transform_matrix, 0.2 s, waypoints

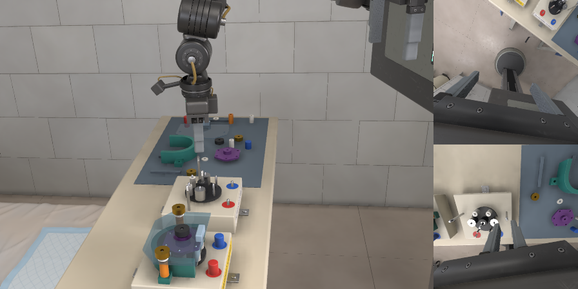R 559 -124 136, 1 0 -100, -12 -99 0, 23. L 256 142 403, 0 0 -100, 0 -100 0, 110. Base. Camera 684 932 623, -14 -90 -42, -98 18 -4
right matrix: 0.993 -0.116 0.012 0.559 -0.116 -0.993 -0.003 -0.124 0.012 0.002 -1.000 0.136; gripper: 0.023
left matrix: 1.000 0.000 -0.001 0.256 0.000 -1.000 -0.001 0.142 -0.001 0.001 -1.000 0.403; gripper: 0.110
base: 0.000 0.000 0.000

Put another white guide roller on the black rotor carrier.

right matrix: 1.000 -0.003 -0.001 0.533 -0.003 -1.000 -0.002 -0.174 0.000 0.002 -1.000 0.130
left matrix: 1.000 0.000 0.000 0.256 0.000 -1.000 0.000 0.142 0.000 0.000 -1.000 0.403
